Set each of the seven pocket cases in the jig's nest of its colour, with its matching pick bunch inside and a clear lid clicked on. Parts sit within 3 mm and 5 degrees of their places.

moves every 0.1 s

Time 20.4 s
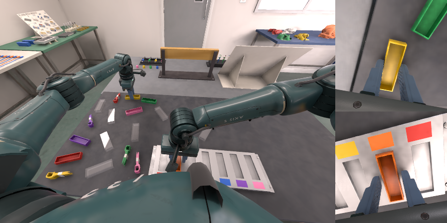C546 R510613297500600501401500511034e582535296 L448616392501600499503499400026e425555322 E513546

R500499500 L500498500500500500493
R500492500 L500491500
R502483502500500500510 L501481499
R509477511500504500500 L506471492500498500500
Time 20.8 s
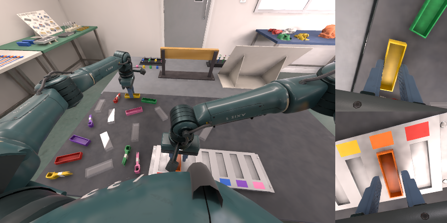C546 R510610298500600501401500511038e582532296 L449612392501600499503499400025e424553322 E513546

R516476522499510500500 L513466483500496500500
R525483534499522500500 L524474471500492500500
R531492543500533500500 L533486460500487500500
R534498546500540500500 L537495455500482500500
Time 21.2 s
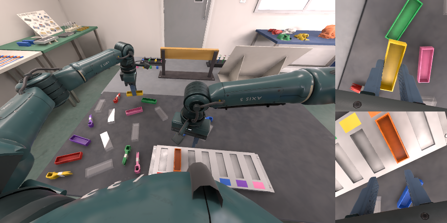C546 R519603309500600500406500534044e591529292 L456601383500600500512500401025e415551319 E513546

R535500547500542499500 L537499453499478499500
R535501547500542499500e509499495 L537501453499477499500
R534501547500542499500 L538501453499477499500
R534500547501542500500 L539501453499476499500
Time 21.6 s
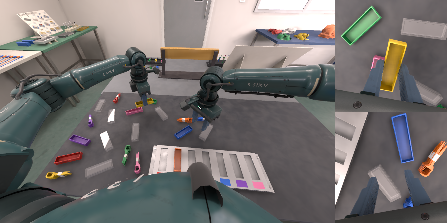C546 R536602332500600499451501587044e595530290 L474600360500600501546501411025e413554317 E513546

R534500545501542500500 L539501453499476499500
R532500543500538499500 L539501454499476499500
R527501539500532499500 L538500454499477499500
R520501529501520499500 L537500453499477499500
